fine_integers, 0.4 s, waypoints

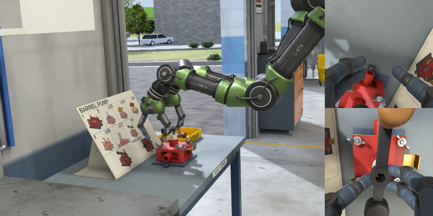R 636 -99 142, -4 -3 -100, -99 15 3, 16, tips 0 -17 144, 12 19 146, -12 14 145. L 679 51 144, -3 2 -100, 100 -1 -3, 38, tips 0 28 146, 12 -27 147, -12 -27 147. Camera 406 1560 546, 16 -97 -19, -99 -15 -6
63575,-9866,14236,20152,-23456,-4,1583,0,-1654,14351,1152,1912,14626,-1151,1367,14537,67899,5145,14422,-22091,-21830,185,3838,0,2823,14552,1152,-2711,14701,-1151,-2739,14652

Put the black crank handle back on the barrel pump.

63515,-9858,13016,20139,-23463,0,133,0,915,13073,1151,-778,13338,-1152,-515,13656,67892,5147,14420,-22091,-21828,183,3846,0,2831,14547,1152,-2688,14701,-1152,-2734,14649
